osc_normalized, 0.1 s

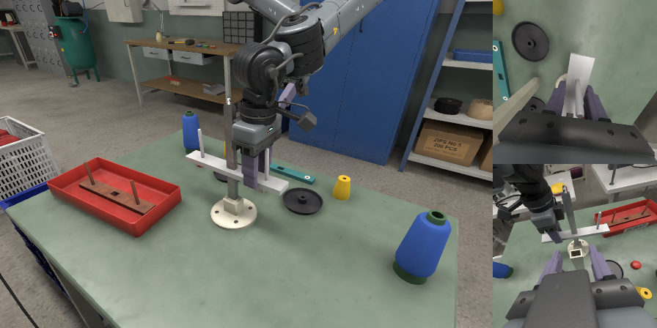R 284 51 970, 84 -14 -52, -16 -99 1, 54. L 432 92 874, 0 0 -100, 99 -15 0, 36. Base. Camera 832 270 1171, -76 -38 -52, -45 90 -1

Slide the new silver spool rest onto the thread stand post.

[0.000, 0.000, 0.000, 0.000, 0.000, 0.000, -0.14, 0.000, 0.000, -0.101, 0.000, 0.000, 0.000, 0.46, 0.000, 0.000, 0.000]
